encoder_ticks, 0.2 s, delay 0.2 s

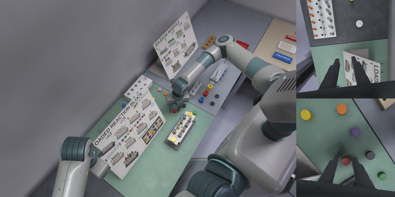R joints 71 34 -100 120 -115 81 -55, 457 -122 19, 0 0 -100, -59 -81 0, 42. L joints 135 80 -120 129 -75 96 -30, 406 427 322, 0 -1 -100, 98 19 0, 36. Torso joints 810. Base. Camera 153 405 1095, 38 -37 -85, -71 -70 -1
2850,2438,914,3414,742,2964,1427,42,3583,2954,681,3518,1193,3139,1701,36,810,0,0,2048

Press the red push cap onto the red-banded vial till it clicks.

2850,2439,914,3415,741,2964,1427,2,3583,2954,681,3518,1193,3139,1701,36,810,0,0,2048
